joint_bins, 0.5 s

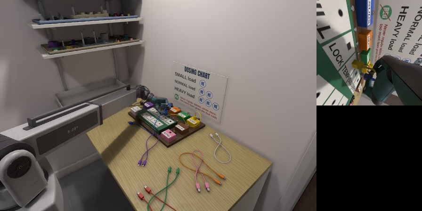R joints -22 80 293 -65 -82 28, 819 104 91, -23 -81 -54, 97 -26 -1, 0, tips 18 37 105, 19 59 103, 7 33 70, -8 29 64, -17 31 56. Torso joints 702. Base. Camera 123 -552 693, 60 63 -49, 71 -70 -3

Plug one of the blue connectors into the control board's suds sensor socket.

128 125 129 130 130 128 0 128 128 128 128 128 128 128 128 128 128 128 128 128 128 128 128 128 128 128
